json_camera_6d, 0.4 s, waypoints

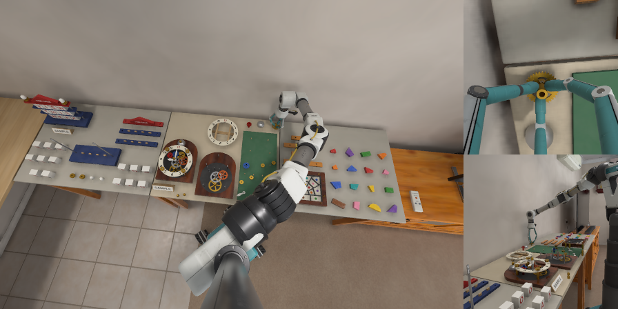R 309 -203 1372, 1 37 93, -66 70 -27, 10, tips 0 -9 199, 11 6 199, -11 6 199. Base. Head -39 67. Camera 1228, 0 -38 -92
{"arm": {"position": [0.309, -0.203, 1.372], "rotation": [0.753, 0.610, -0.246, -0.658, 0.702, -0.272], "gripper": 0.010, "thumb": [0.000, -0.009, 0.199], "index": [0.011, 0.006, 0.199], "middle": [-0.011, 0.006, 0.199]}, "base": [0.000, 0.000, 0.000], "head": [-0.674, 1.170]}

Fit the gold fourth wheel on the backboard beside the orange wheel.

{"arm": {"position": [0.303, -0.206, 1.355], "rotation": [0.765, 0.599, -0.237, -0.644, 0.715, -0.273], "gripper": 0.000, "thumb": [0.000, 0.003, 0.195], "index": [-0.005, -0.002, 0.193], "middle": [0.005, -0.003, 0.193]}, "base": [0.000, 0.000, 0.000], "head": [-0.674, 1.170]}
